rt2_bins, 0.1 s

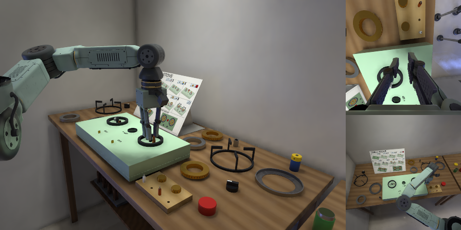R 642 -72 153, 1 1 -100, -94 33 -1, 20. Base. Camera 121 -551 445, 76 57 -31, 61 -79 3

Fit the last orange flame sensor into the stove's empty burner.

0 117 114 125 127 127 132 212 128 128 128
